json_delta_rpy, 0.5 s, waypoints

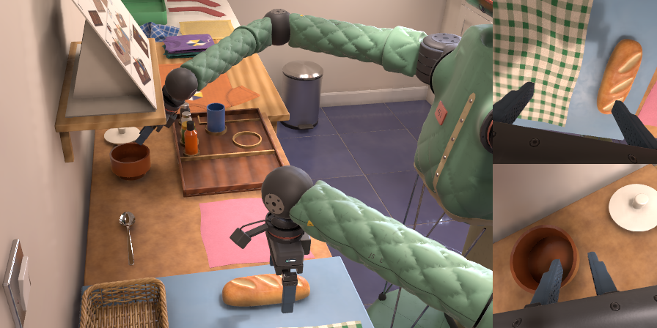R 938 -251 96, 56 -12 -82, -21 -98 0, 37. L 667 429 162, 0 0 -100, 0 -100 0, 110. Base. Camera 850 1158 915, -13 -83 -55, -99 14 2

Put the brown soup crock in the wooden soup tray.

{"right": {"position": {"x": 31.0, "y": -6.6, "z": -46.5}, "grip": 0.30}, "left": {"position": {"x": 0.2, "y": 0.1, "z": -0.2}}}
